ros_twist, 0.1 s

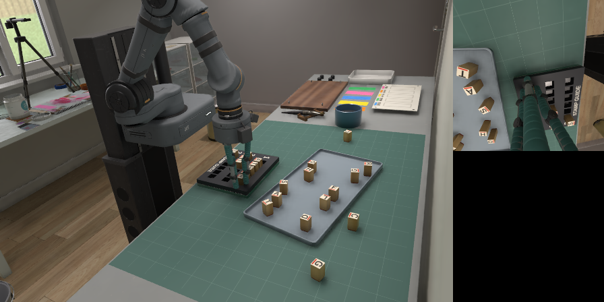R 367 -93 40, 1 1 -100, -87 -50 -1, 24. Base. Camera 791 -808 546, -48 76 -44, 87 48 -11

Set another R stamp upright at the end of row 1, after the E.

twist: {linear: {x: 0.000, y: -0.004, z: 0.001}, angular: {x: 0.00, y: 0.00, z: 0.00}}
gripper: {position: 0.014}
cmd_vel: {linear: {x: 0.000, y: 0.000}, angular: {z: 0.00}}
